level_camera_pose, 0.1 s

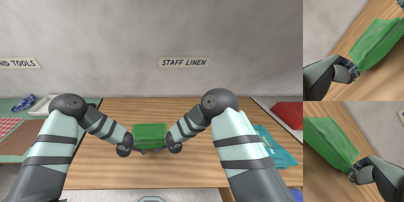R 100 654 308, 4 100 -4, 0 4 100, 0, tips 15 37 103, 18 50 105, 4 49 104, -10 45 102. L -116 647 293, 0 100 -3, 7 -3 -100, 1, tips 14 -36 103, 18 -51 106, 3 -49 104, -11 -44 102. Base. Head 0 42. Camera 1535, 0 67 74, 100 0 0
R525664327504600496500504600000t500500500i500500500m500500500r500500500 L471662323500600497507497400001t500500500i500500500m500500500r500500500 B500500500 E500500

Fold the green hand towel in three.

R525661331504600494500506600000t502523488i498483493m500495498r500499500 L471659328501600495507495400000t502477487i499518492m501505498r500499500
